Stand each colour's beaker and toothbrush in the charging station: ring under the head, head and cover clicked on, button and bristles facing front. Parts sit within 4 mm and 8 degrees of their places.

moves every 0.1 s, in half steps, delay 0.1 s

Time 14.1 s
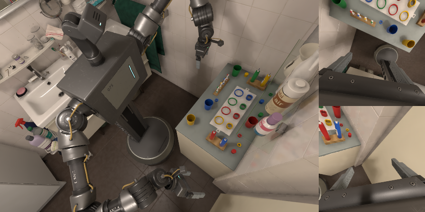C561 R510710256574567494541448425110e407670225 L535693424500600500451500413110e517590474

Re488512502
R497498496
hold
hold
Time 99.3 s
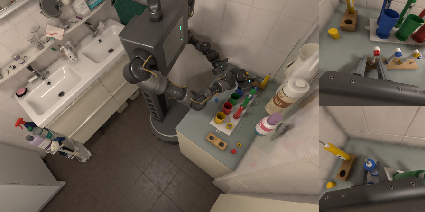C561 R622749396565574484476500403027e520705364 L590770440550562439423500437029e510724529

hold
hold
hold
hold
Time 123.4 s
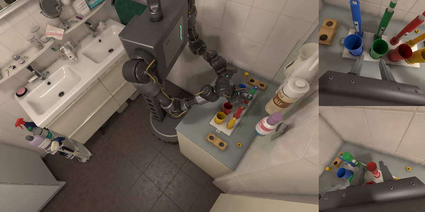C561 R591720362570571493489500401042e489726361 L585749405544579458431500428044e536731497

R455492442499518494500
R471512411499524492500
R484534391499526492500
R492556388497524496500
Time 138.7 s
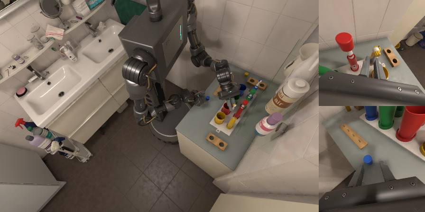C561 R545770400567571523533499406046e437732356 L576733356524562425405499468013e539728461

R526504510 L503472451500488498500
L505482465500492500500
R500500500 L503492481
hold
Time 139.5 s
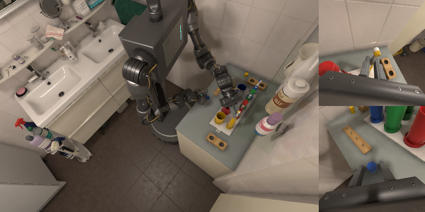C561 R550771403568569526536500407046e442733358 L577726344531562428408500460013e545723453

L500506500
L500510500
L500516500
L500522500
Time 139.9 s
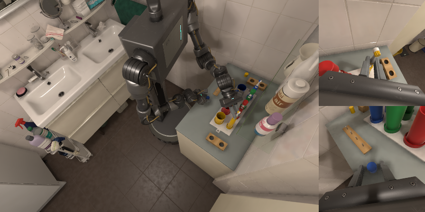C561 R550771403568569526536500407046e442733358 L577727344531562428408500460013e545723453

L500528500
L500534500
L502544500
L504544497
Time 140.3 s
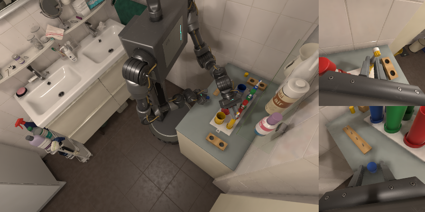C561 R550771403568569526536500407046e442733358 L577731344531562428408500460013e546723455

L504546497
L502526498
L502502502
L502490502
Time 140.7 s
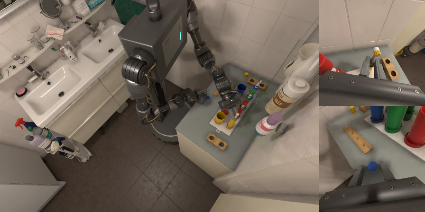C561 R550771404568569525536499407046e442733358 L577733344532560426408500460013e547723456

L502488500
hold
hold
L498496502
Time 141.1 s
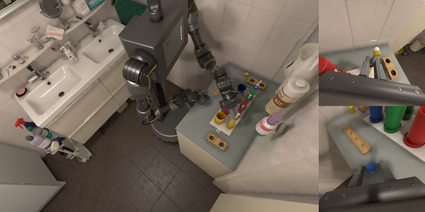C561 R550771403568569526536500407046e442733358 L578732344531562428408500460013e546723455

hold
hold
L500506500
L498510500
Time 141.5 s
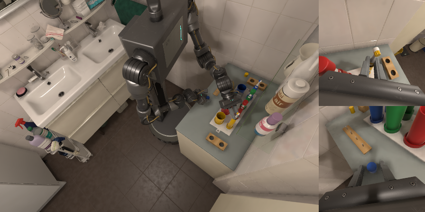C561 R550771403568569526536500407046e442733358 L578732344531562428408500460013e546723455

R500500502500500500469 L498508500500500500523
hold
R500500500 L500500500
hold
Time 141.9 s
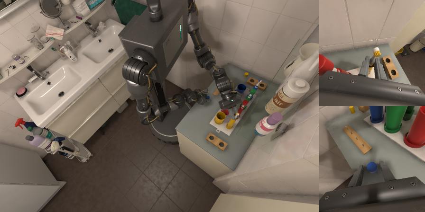C561 R550771403568569526536500407044e442733358 L577733344531562428408500460023e546723455

hold
hold
R502494500 L497490508
R504484499500498500500 L493472519
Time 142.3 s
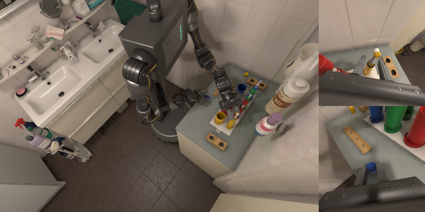C561 R550771403568569526536500407025e442733358 L577733344531562428408500460036e546723455

R512472496 L494452541500494500500
R523468495500498500500 L501438564500484500500
R537464493500498500500 L515438587502476502510
R549462493 L526444599504474501500
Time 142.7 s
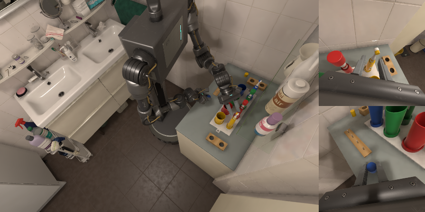C561 R552767403567569526536500407025e445733357 L577725351534562429410500456036e545725458

R557458492500498500500 L536452606504474501500
R561456489 L542460611504474501500
R563454489 L545468613505474503500e478514531
R561452491 L547472613505474503500e478514527
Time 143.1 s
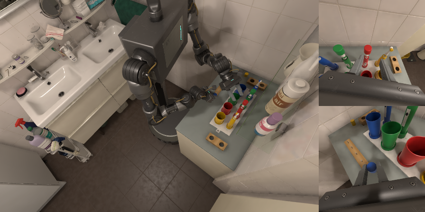C561 R563759401567569527538500407025e456733357 L583715371545564438419500442046e544727465

R564450493500502500500 L547476613502474502500
R564450493500506500500 L549484614504474501500
R566448495500508502500 L553490616505476503500
R566446495500508500500 L553496618505476503500
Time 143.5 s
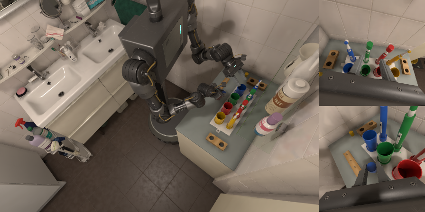C561 R576749399568569526536500407025e471732359 L591710393553566447430500429046e540730472

R566444495500510500500 L551504616503476504500
R566442493500512500500 L551512616505476503500
R566440495500514500500 L552524612505476503500
R568438496500516500500 L554534609505476503500
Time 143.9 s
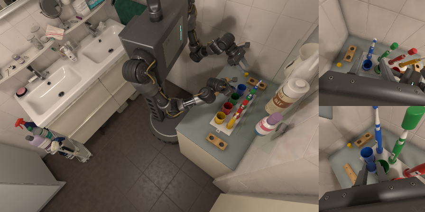C561 R589738398569569522530500405025e485728365 L601711416559569457441500419046e537731479

R568436496500518500500 L551550602503478504500
R570434498500520500500 L550564596503478506500
R568436498500522500500 L546580582503478506500
R566438497500522498500 L542592567505478505500
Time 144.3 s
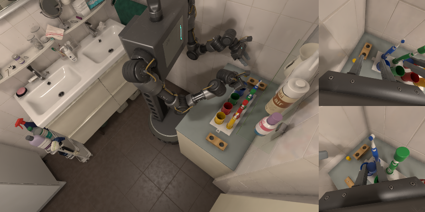C561 R603726397571569513518500402025e500721366 L611720436562571467454500411046e531733487

R563442499500522498500 L540606553505478505500
R559452500500522500500 L538612541503478504500
R551466501500518500500 L532608528501480504500
R542486500500514500500 L525590517501484504500
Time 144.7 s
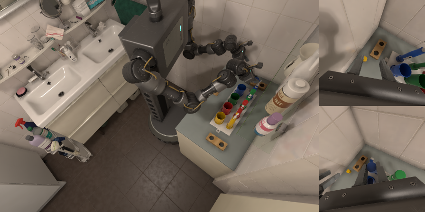C561 R615715397572569502503500400025e515710364 L619739446563574478467500406046e524734490

R528500498 L517562508503490504500
L508532503
R502500498
hold
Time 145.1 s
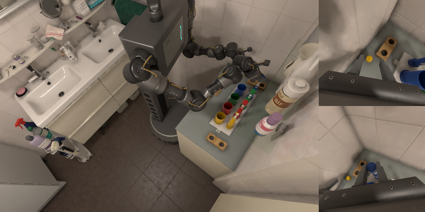C561 R622713397572569498497500400025e520705363 L623752449563576484475500403046e524734493

hold
hold
hold
R498504502 L508528499500494502500
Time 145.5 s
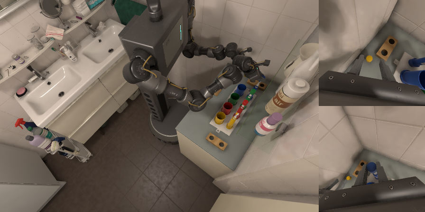C561 R621713397572569498497500400025e520705363 L623753449563576484474500403046e524734493

R498508502 L516554500500490502500
R498516502 L522572501501488504500
R500524500 L524572499501490504500
R500530500 L520562497
